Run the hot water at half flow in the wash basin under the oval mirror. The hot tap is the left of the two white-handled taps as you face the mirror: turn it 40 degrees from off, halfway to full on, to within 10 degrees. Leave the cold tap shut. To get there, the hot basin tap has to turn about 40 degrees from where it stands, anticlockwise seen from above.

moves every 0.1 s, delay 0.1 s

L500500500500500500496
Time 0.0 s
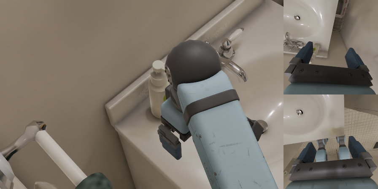C556 R619672415500600500573500568094e710644451 L512658335500600500427500432094e547638245

L502502506501497500500e499499502
L504506514502491501490e497498506
L506511524503485501500e499504514
L509515532504480501492
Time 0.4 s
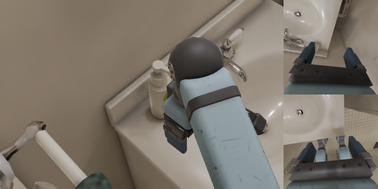C556 R619672415500600500573500568094e710644451 L513660339499600502434501425084e546638246

L510517538505477502500
L510519541506476502493
L510520542506475502500
L509521541506475502492
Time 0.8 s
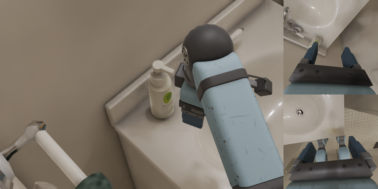C556 R619672415500600500573500568094e710643451 L517668356495600508463506407069e549646258

L508522541506475503500
L507522540506475503493
L506523540506474502500
L504525539506474502494
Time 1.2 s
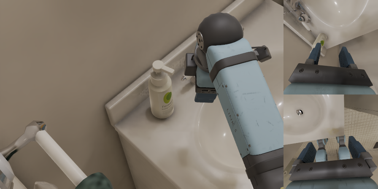C556 R619672415500600500573500568094e710643451 L520677374487598513501514401054e555655273

L503526538506475502500
L501527537506475503500
L498528536506474503500
L496530535506474503500e517505534
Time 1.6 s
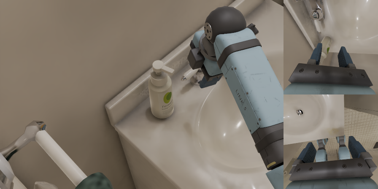C556 R619672415500600500573500568094e710643451 L521689391479597515538522410048e564661289

L493529531506477502500
L491527525505481502500
L491522518503487502500
L492517511
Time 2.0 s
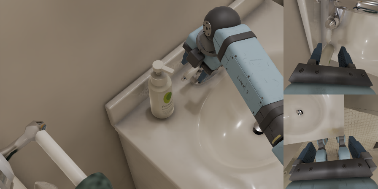C556 R619672415500600500573500568094e710644451 L517701403471595514563530429048e570662304

L495510505
L498504502501500500500
hold
hold
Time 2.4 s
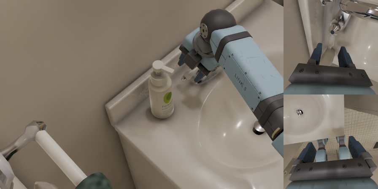C556 R619672415500600500573500568094e710644451 L516705406470594514565531431048e571661308

L499501500
L498507502
L496514505
L495518505
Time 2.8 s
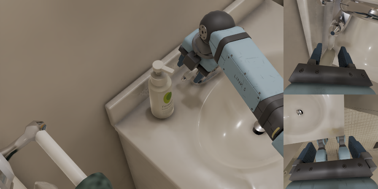C556 R619672415500600500573500568094e710644451 L515707406470594514565531431048e572661309

L496518504
L497516504
L498511503500500501465
L498506502
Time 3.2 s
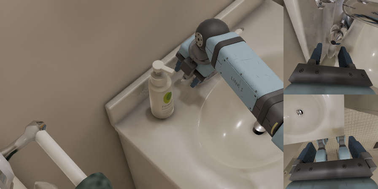C556 R619672415500600500573500568094e710644451 L513715408470594514565531431048e573660313

L499503500
L500501500
hold
hold
L499500501500500500491
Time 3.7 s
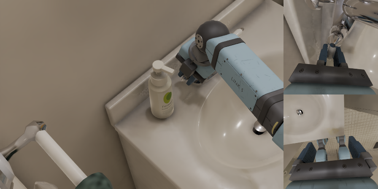C556 R619672415500600500573500568094e710644451 L513716408470594514565531431020e573660314

hold
hold
L500500500500496500500
L501500498500491500500
L503500497500486500500
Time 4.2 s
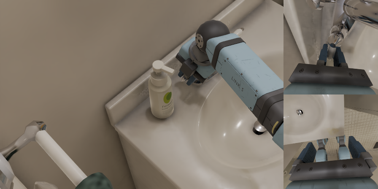C556 R619672415500600500573500568094e710644451 L513716408469594512567531433020e573660314

L504500496501483500500
L505500496501482500500
L506500496500482500500e504501503
L506500496500482500500
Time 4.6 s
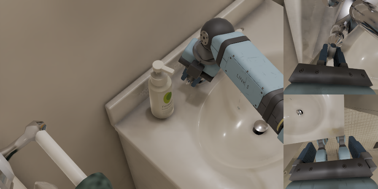C556 R619672415500600500573500568094e710644451 L515716406467594505582531451020e576661315

L507500497500482500500
L507500497500481500500
L507500498500482500500
L506501499500486500500
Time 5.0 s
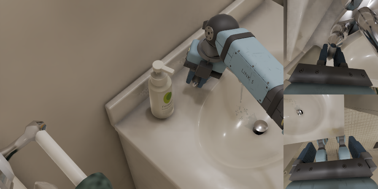C556 R619672415500600500573500568094e710644451 L518716405467594495592531476020e578661318

L505501500501489500500
L503501500
L501501501500498500500
L501501501
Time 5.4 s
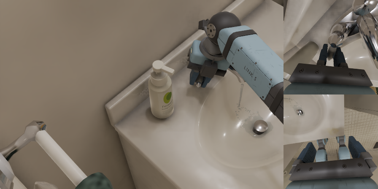C556 R619672415500600500573500568094e710644451 L519716404468594492594531488020e580661320

hold
hold
L501501501500501500521
hold
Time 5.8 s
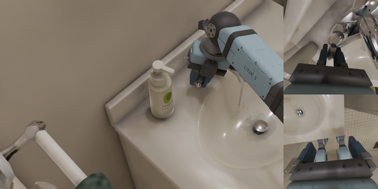C556 R619672415500600500573500568094e710644451 L519716404468594491594531489020e580661320

hold
L500500500
L500499500500500500507
L502492499
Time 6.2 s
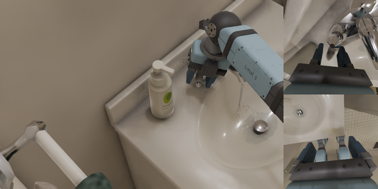C556 R619672415500600500573500568094e710644451 L519716404468594491594531488048e580661320

L506482498500500500522
L511470495
L516459491500500500525e498508484
L520455486e498509481
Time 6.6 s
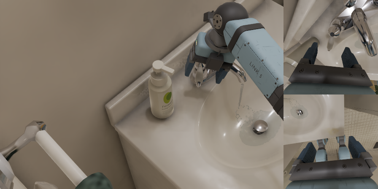C556 R619672415500600500573500568094e710644451 L523706403468594491594531488080e580663317

L522458481e500510480
L519466480e501510482
L515475482e501508485
L509487488
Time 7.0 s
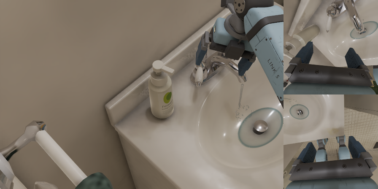C556 R619672415500600500573500568094e710644451 L532689395467594492594532488094e580668308

L504495495
hold
hold
hold
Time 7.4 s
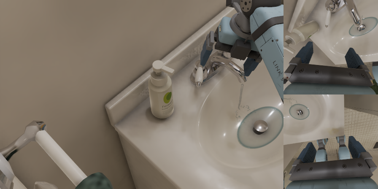C556 R619672415500600500573500568094e710644451 L534687393468594491594531488094e581669306

hold
hold
hold
hold
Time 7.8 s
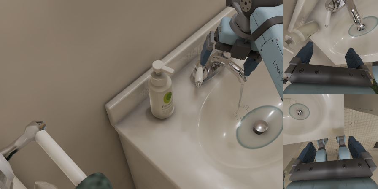C556 R619672415500600500573500568094e710644451 L534687393468594491594531488094e581669306

hold
hold
hold
hold
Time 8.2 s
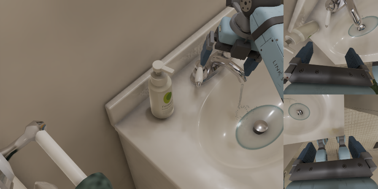C556 R619672415500600500573500568094e710644451 L534687393468594491594531488094e581669306

hold
hold
hold
hold
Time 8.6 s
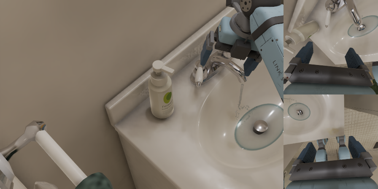C556 R619672415500600500573500568094e710644451 L534687393468594491594531488094e581669306

hold
hold
hold
hold
